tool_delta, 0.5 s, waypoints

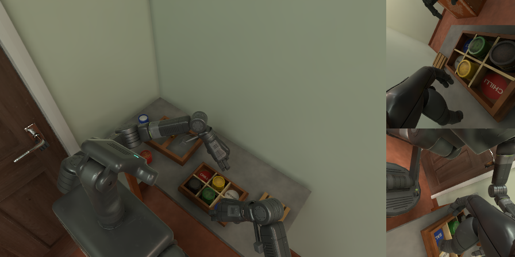R 125 936 370, 3 95 30, -99 0 10, 61, tips 15 8 124, 24 84 125, 6 85 126, -10 40 66, -22 39 60. L 123 980 637, 25 95 17, -54 0 84, 62, tips 15 -8 125, 24 -85 126, 6 -85 126, -10 -41 63, -22 -40 56. Camera 1072, 1 76 64, 100 -1 0

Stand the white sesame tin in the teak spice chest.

R500500500500500500501t500500500i500500500m500500500r500500500l500500500 L433601533483499447499t500500500i500499500m500500500r500500503l501500503
